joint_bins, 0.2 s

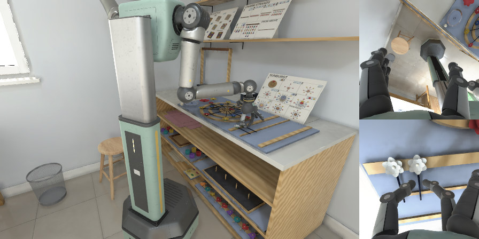R joints -9 -8 42 111 30 -92 -44, 290 -484 844, 9 -6 -99, 87 -48 11, 13, tips 0 -17 145, 23 103 129, 0 14 147, -23 102 129. L joints 161 52 -139 121 -84 39 -127, 411 330 1315, 0 0 -100, 0 -100 0, 126, tips 0 76 145, 23 -74 147, 0 -74 147, -23 -74 147. Torso joints 888. Base. Camera -792 -690 1308, 78 50 -38, 53 -85 -2

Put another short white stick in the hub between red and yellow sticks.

132 124 134 121 126 136 123 9 128 129 128 128 128 128 128 126 128 128 128 128 128 128 128 128 128 128 128 255 128 128 128 128 128 128 128 128 128 128 128 128 128 128 128 128
